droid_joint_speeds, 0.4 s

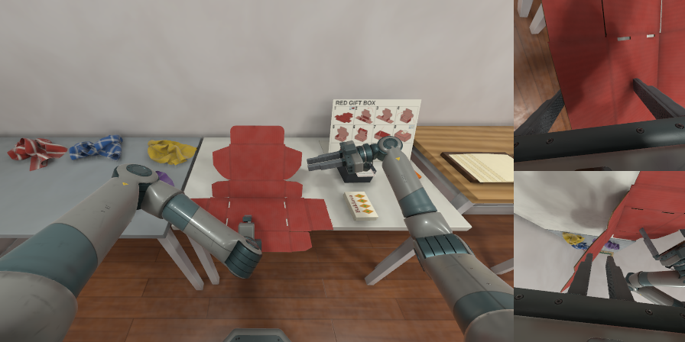R joints 40 32 -16 77 -76 86 -68, 680 -204 957, 9 93 -35, -100 9 -1, 26. L joints 71 15 -118 127 -158 98 33, 482 33 772, 62 0 -78, 78 1 62, 128. Torso joints 707. Base. Head 0 43. Camera 136 -1 1437, 73 0 -69, 1 -100 0

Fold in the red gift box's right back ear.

[0.09, 0.00, -0.09, 0.01, -0.29, 0.15, -1.19, 0.80, 0.00, 0.00, 0.00, 0.00, 0.00, 0.00, 0.00, 0.00, -0.001, 0.000, 0.000, 0.000, 0.00, 0.00]
